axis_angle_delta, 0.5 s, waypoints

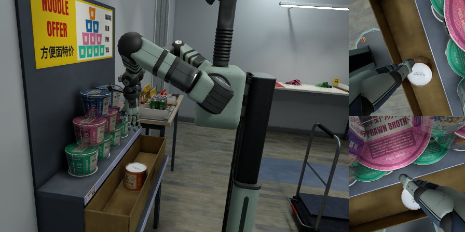R 455 -141 415, -25 83 -50, 30 -43 -85, 36, tips 58 74 73, 28 118 84, 5 128 87, -19 120 84. L 451 -90 422, 36 -75 -56, 42 -40 81, 36, tips 57 -74 73, 28 -118 84, 5 -127 88, -19 -120 84. Base. Camera 103 1017 773, 11 -95 -29, -99 -14 7

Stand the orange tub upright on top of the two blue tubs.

right position: -2.8 -3.1 -19.7; rotation: -0.23 0.35 -0.91 10.4; gripper: 3.7; thumb: 0.0 0.0 0.0; index: 0.0 0.0 -0.1; middle: 0.0 0.0 0.0; ring: 0.0 0.0 0.0
left position: -1.9 -3.1 -20.0; rotation: -0.45 0.37 -0.82 8.8; gripper: 3.6; thumb: 0.0 0.0 0.0; index: 0.0 0.0 0.0; middle: 0.0 0.0 0.0; ring: 0.0 0.1 0.1
base: 0.0 0.0 0.0
